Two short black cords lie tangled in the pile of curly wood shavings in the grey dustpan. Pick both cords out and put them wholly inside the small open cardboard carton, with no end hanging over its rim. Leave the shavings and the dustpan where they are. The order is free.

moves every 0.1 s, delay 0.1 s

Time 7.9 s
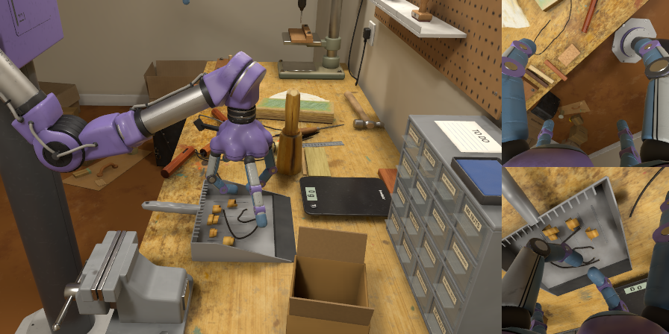C529 R494637459500600500596500529018t500481663i643500660m500519663r355500658 L449551624500600500503500400196t500610679i610500679m500390679r390500679

R500526499
R500521500
R500516500i503500498
R500510500
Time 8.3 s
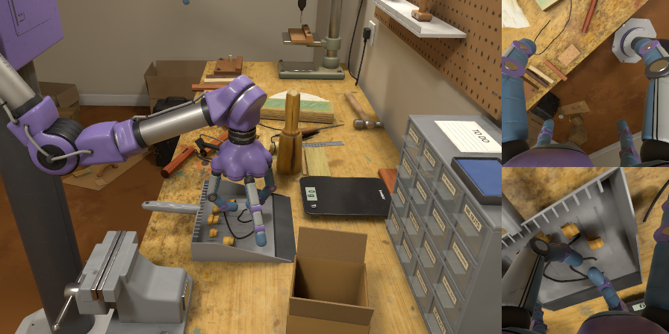C529 R494648458500600500596500529018t500481663i645500659m500519663r355500658 L449551624500600500503500400196t500610679i610500679m500390679r390500679

R500507500
R500504500i501500499
R500503500
hold
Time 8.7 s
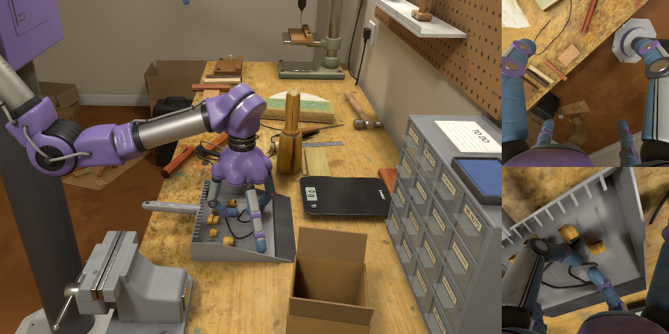C529 R494650459500600500596500529017t500481662i646500657m500518662r355500658 L449551624500600500503500400196t500610679i610500679m500390679r390500679

hold
Rt500503501m500497501
Rt500504501m500496501
Rt500504501m500496501
Rt500505500m500496500
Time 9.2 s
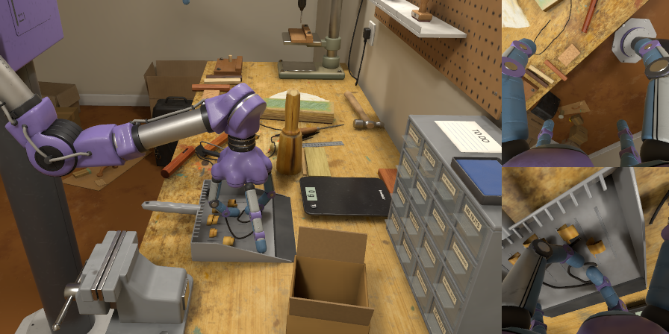C529 R494650459500600500596500529009t500486663i646500657m500514662r355500658 L449551624500600500503500400196t500610679i610500679m500390679r390500679

Rt500505500m500496500
Rt500504500m500496500
Rt500504501m500496501
Rt500504501m500496501
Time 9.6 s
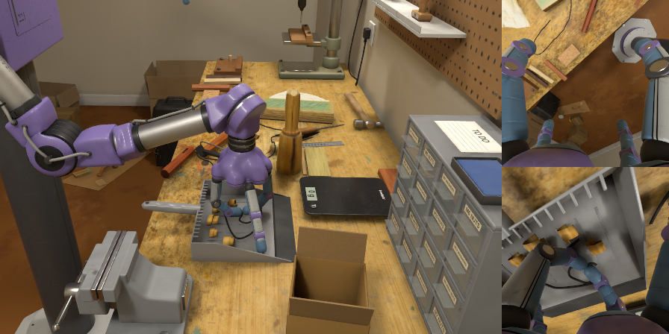C529 R494650459500600500596500529000t500492662i646500657m500509662r355500658 L449551624500600500503500400196t500610679i610500679m500390679r390500679

Rt500504501m500496501
Rm500494502
Rt500502498i498500502m500496497r501500501
Rt500504497i493500506m500495496r505500505
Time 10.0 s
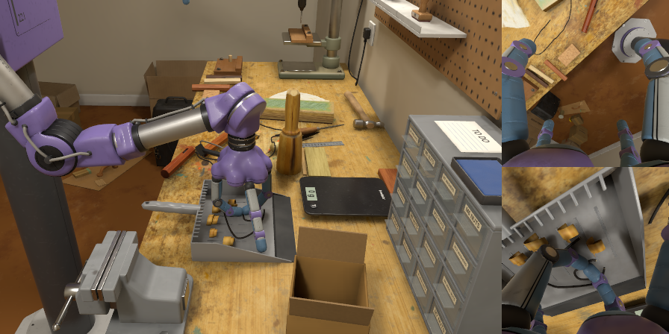C529 R495650459501600500596499529000t500492664i645500658m500508664r355500658 L449551624500600500503500400196t500610679i610500679m500390679r390500679

R499504500i493500506r507500506
R499499500i493500506r505500504
R500493500i493500505r503500502
R500485500
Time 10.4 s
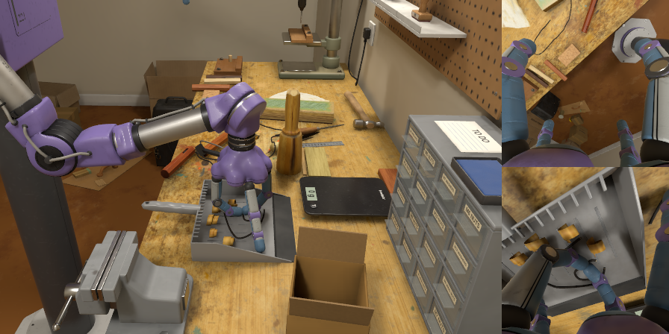C529 R494649458500600500596500529000t500493664i638500665m500509664r364500666 L449551624500600500503500400196t500610679i610500679m500390679r390500679

R500477500r498500498
R500471500500500499500i497500502
R500467500500500497500
R499469500500500497500
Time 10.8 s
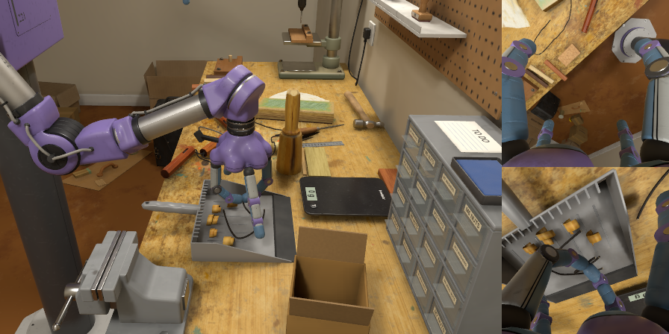C529 R494637458503600500596497529000t500493664i633500668m500509664r368500669 L449551624500600500503500400196t500610679i610500679m500390679r390500679

R500474500500500498500
R500484500500500499500
R500494500
hold
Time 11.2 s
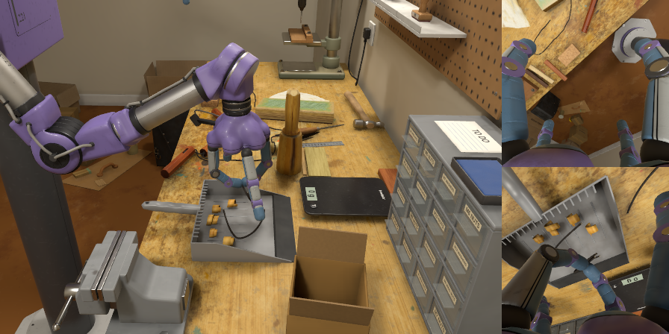C529 R494629458505600500595495529000t500493664i632500668m500509664r368500669 L449551624500600500503500400196t500610679i610500679m500390679r390500679

hold
hold
hold
hold
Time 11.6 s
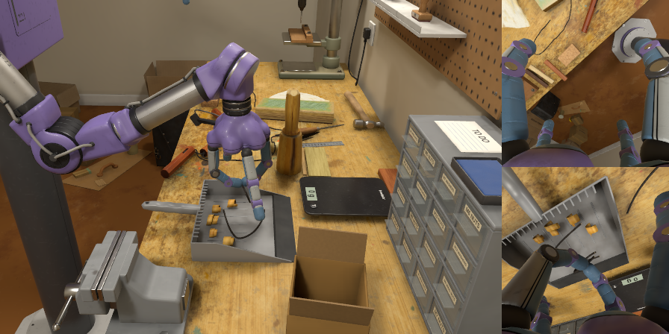C529 R494630458505600500596495529000t500493664i632500668m500509664r368500669 L449551624500600500503500400196t500610679i610500679m500390679r390500679

hold
hold
hold
hold
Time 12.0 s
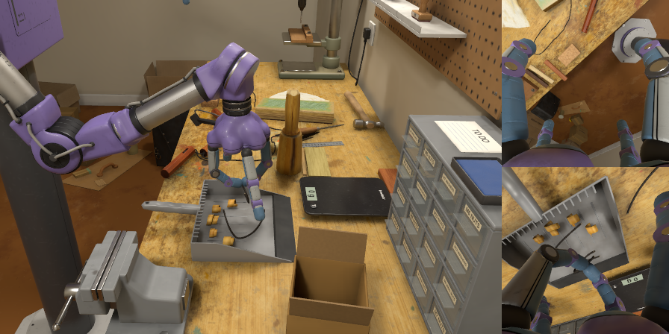C529 R494630458505600500596495529000t500493664i632500668m500509664r368500669 L449551624500600500503500400196t500610679i610500679m500390679r390500679

hold
hold
hold
hold
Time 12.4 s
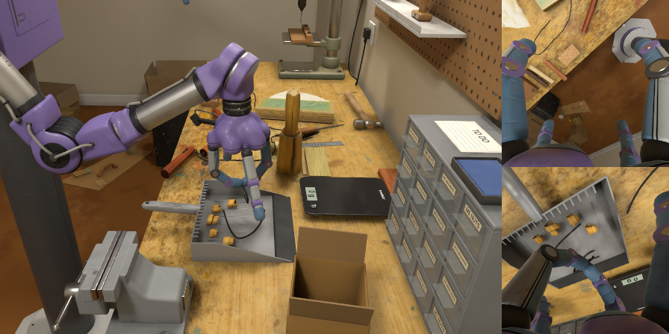C529 R494630458505600500596495529000t500493664i632500668m500509664r368500669 L449551624500600500503500400196t500610679i610500679m500390679r390500679

hold
hold
hold
hold
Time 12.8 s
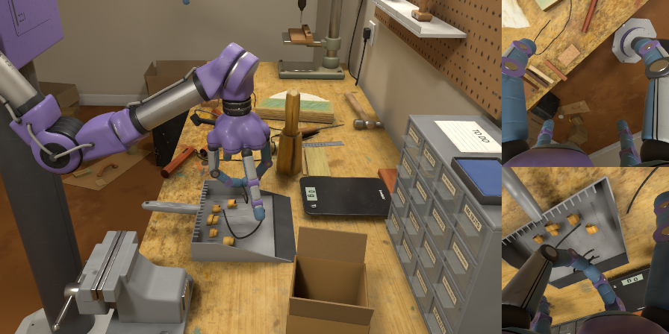C529 R494630458505600500596495529000t500493664i632500668m500509664r368500669 L449551624500600500503500400196t500610679i610500679m500390679r390500679

hold
hold
hold
hold
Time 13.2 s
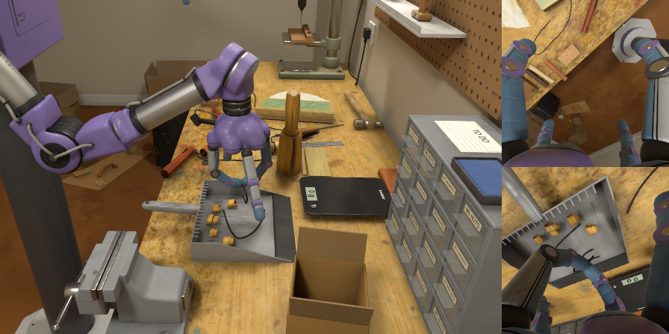C529 R494630458505600500596495529000t500493664i632500668m500509664r368500669 L449551624500600500503500400196t500610679i610500679m500390679r390500679

hold
hold
hold
hold
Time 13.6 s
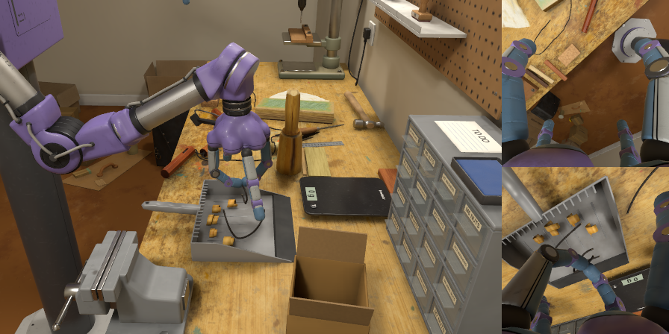C529 R494630458505600500596495529000t500493664i632500668m500509664r368500669 L449551624500600500503500400196t500610679i610500679m500390679r390500679

hold
hold
hold
hold
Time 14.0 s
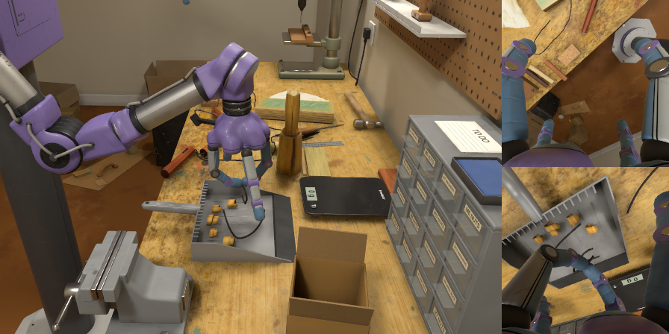C529 R494630458505600500596495529000t500493664i632500668m500509664r368500669 L449551624500600500503500400196t500610679i610500679m500390679r390500679

hold
hold
hold
hold
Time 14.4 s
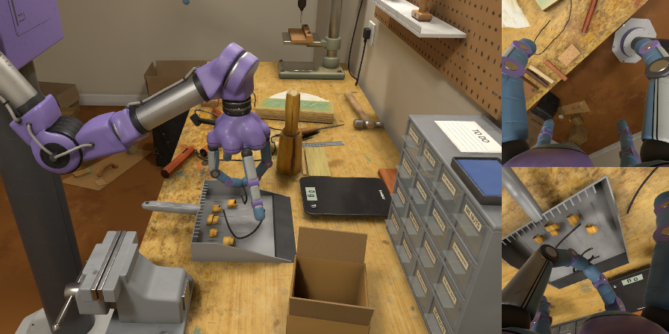C529 R494630458505600500596495529000t500493664i632500668m500509664r368500669 L449551624500600500503500400196t500610679i610500679m500390679r390500679

hold
hold
hold
hold
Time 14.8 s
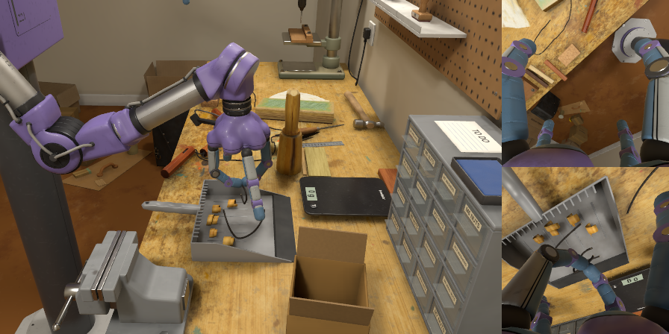C529 R494630458505600500596495529000t500493664i632500668m500509664r368500669 L449551624500600500503500400196t500610679i610500679m500390679r390500679

hold
R500487498500499496500
R501474494500498491500
R504463486500497489500
